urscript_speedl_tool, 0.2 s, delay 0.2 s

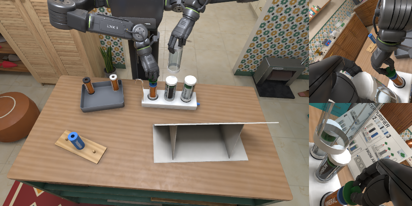R 2 592 588, -1 100 0, 52 0 -85, 9, tips 13 27 104, 20 49 105, 6 48 105, -8 34 53, -17 33 48. L 97 446 619, -1 100 0, 62 1 79, 49, tips 13 -7 105, 20 -69 105, 5 -69 105, -9 -36 47, -18 -35 42. Base. Camera 775, 1 80 59, 100 -2 0

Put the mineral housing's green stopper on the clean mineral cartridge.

speedl(in_tool([-0.202, 0.032, -0.109, 0.00, 0.00, 0.24]), a=5) # right
rq_move(255) # right
set_thumb([0.001, 0.012, -0.004]) # right
set_index([0.001, -0.006, -0.003]) # right
set_middle([-0.003, -0.007, 0.000]) # right
set_ring([0.000, 0.000, -0.005]) # right
set_little([-0.003, 0.000, -0.007]) # right
speedl(in_tool([0.000, 0.000, 0.000, 0.00, 0.00, 0.00]), a=5) # left
rq_move(146) # left
set_thumb([0.000, 0.000, 0.000]) # left
set_index([0.000, 0.000, 0.000]) # left
set_middle([0.000, 0.000, 0.000]) # left
set_ring([0.000, 0.000, 0.000]) # left
set_little([0.000, 0.000, 0.000]) # left
set_base([0.000, 0.000, 0.00])
